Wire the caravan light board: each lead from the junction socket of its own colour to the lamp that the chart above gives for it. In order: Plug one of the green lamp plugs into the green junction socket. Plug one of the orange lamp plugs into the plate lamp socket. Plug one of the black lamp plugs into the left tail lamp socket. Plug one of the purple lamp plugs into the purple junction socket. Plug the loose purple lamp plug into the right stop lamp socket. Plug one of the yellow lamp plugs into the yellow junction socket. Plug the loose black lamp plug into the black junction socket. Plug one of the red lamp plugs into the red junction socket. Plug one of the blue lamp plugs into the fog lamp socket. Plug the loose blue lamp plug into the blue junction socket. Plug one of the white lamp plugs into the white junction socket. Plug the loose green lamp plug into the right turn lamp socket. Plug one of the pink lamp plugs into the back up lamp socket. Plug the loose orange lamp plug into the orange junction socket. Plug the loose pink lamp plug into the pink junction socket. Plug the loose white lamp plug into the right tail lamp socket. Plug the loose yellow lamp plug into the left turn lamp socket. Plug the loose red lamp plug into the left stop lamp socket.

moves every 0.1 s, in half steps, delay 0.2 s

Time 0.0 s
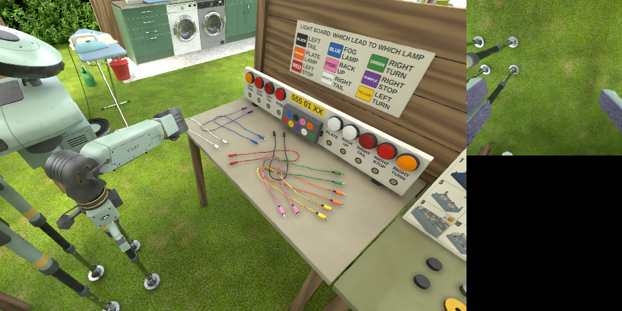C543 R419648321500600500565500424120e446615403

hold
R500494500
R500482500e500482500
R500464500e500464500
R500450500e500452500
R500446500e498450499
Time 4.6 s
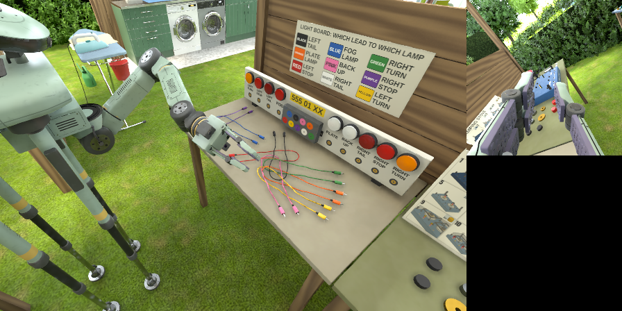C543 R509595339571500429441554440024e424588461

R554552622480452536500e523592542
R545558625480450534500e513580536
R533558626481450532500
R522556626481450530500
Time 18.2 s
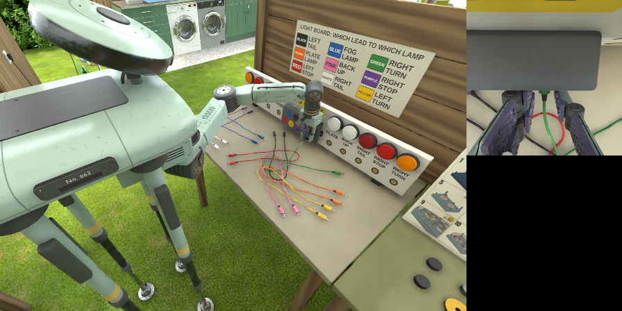C543 R587672457514599510559500419024e491626463

R498460451502510499500
R505460416502520499500
R516474388502536501500
R526486378503550503500e549490475
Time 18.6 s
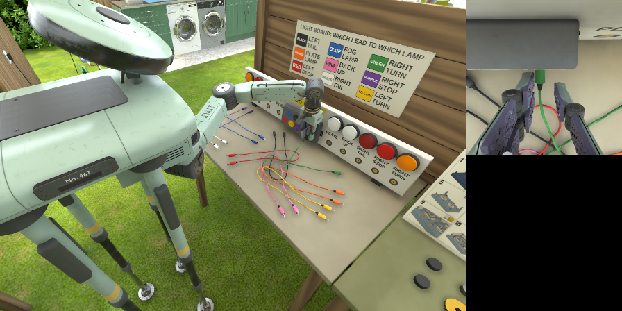C543 R587667452514598510557500418024e491623463

R532498376505558503500e553494472
R532500378506562500500e557494466
R532502378504566499500e559502464
R532504378504566499500e556504463
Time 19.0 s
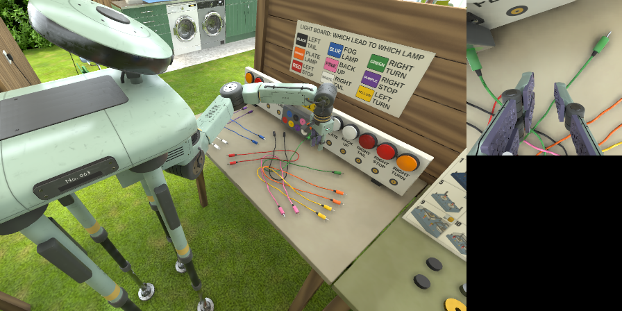C543 R591663428516598508528504404024e500620458

R531508382504560499500e559506458
R531514382503554497500e560506453
R527526404501540498500
R520534427501528498500
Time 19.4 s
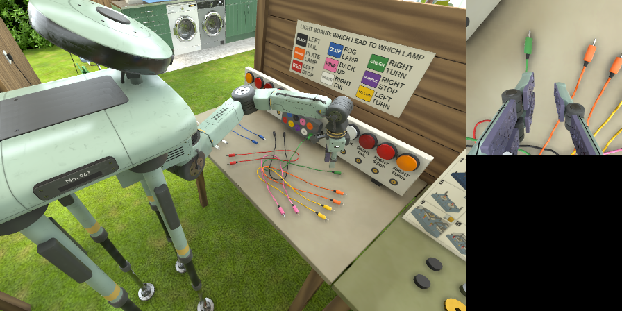C543 R598664403519598504482507402024e512621450

R512534458500514500500
R505526480
R503514495
R501506498499500498500
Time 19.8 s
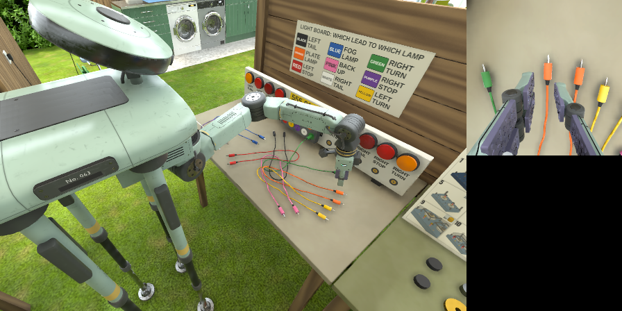C543 R602670386520598501461509408024e521624443

R500500500
hold
hold
hold
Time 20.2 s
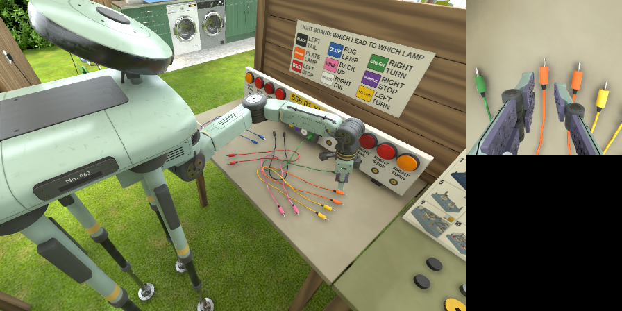C543 R603672386521598500461509409024e521625443

R501518502500502500500
R499538504500504500500
R500552506e498522507
R502550506500502500500e499520504
R501542504e501516502
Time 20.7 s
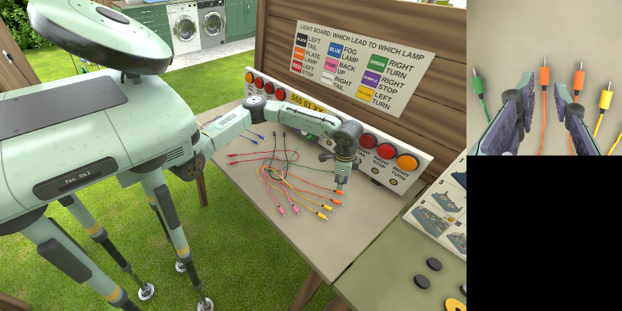C543 R602676386521598500459509409024e521628444

R501532502
R501518502
R500508500
hold
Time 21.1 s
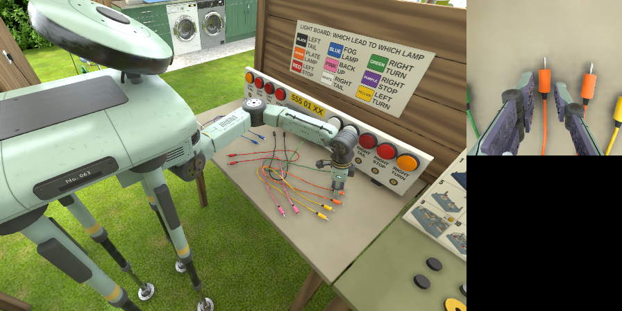C543 R603685387521598500459509409024e521631444

R500504500500500500476
hold
hold
hold
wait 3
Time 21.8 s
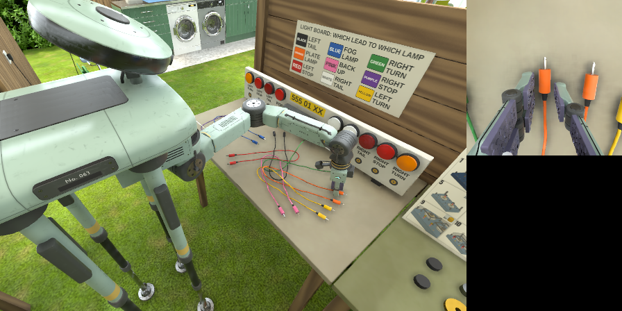C543 R603686387521598500459509409024e520632445

hold
R499502498
hold
hold
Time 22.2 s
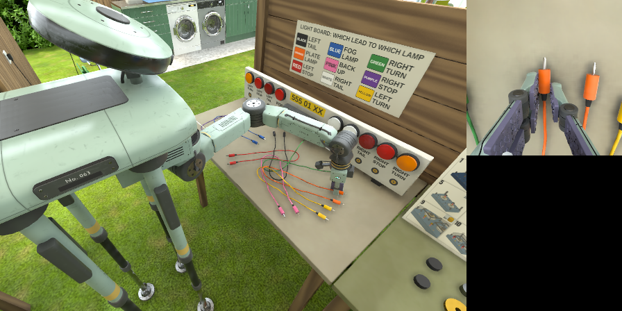C543 R603686387521598500459509409013e520632445

hold
R499490498
R500476500
R498450509500494500500
R495432520498484501500
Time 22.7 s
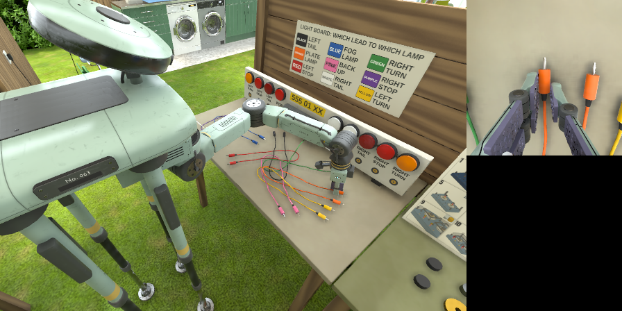C543 R603685387521598500459509409013e520632445

R492426541498470499500e477458514
R487434561496456499500
R484450581495444497500
R480472590495440497500
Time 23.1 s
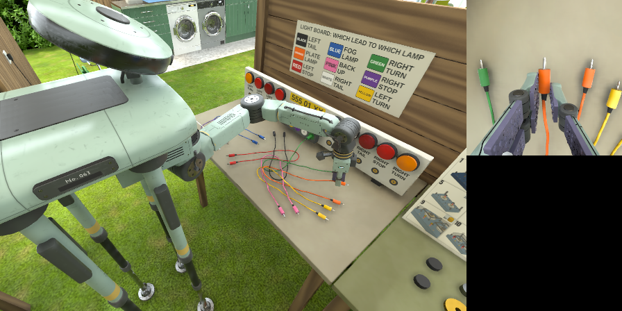C543 R602673391521598501469508405013e518626446

R480488592495440495500e455488532
R480496592497438495500
R483502593497440495500
R488508596498442494500
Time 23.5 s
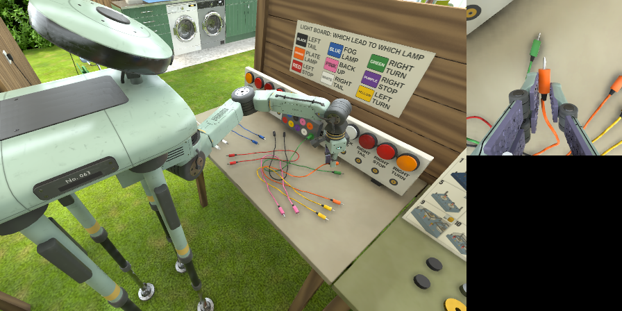C543 R599666407522597506505505400013e509622453

R497516594499450496500e470504518
R505524583499462496500e484504510
R514528562499478498500
R518528547501488498500
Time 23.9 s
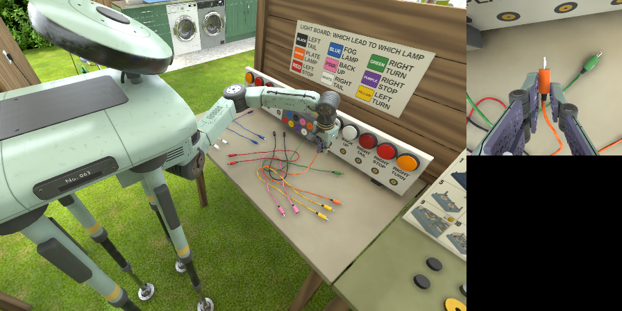C543 R596667429522597514550501413013e501622458

R517522527
R512514515
R505506505500502500500
hold
